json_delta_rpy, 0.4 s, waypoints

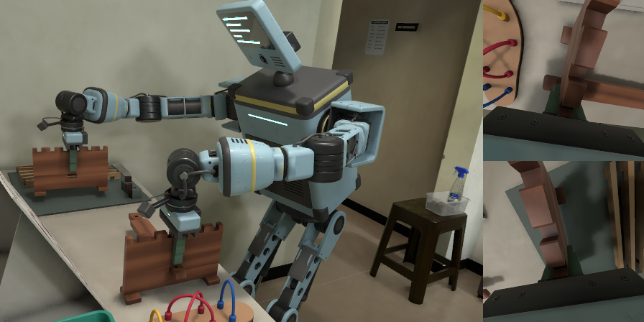R 625 -402 116, -1 0 -100, -25 -97 0, 15. L 640 206 86, -1 -6 -100, -21 -98 6, 15. Base. Camera 1124 866 546, -68 -68 -27, -72 68 10

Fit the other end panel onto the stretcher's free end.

{"right": {"position": {"x": -6.6, "y": 161.1, "z": 8.0}, "rotation": {"roll": -0.2, "pitch": 0.0, "yaw": 1.6}, "grip": 0.00}, "left": {"position": {"x": 0.0, "y": 0.4, "z": 0.6}, "rotation": {"roll": -0.5, "pitch": -0.2, "yaw": 0.0}, "grip": 0.00}, "base": {"forward": 0.0, "left": 0.1, "turn_left": 0.0}}
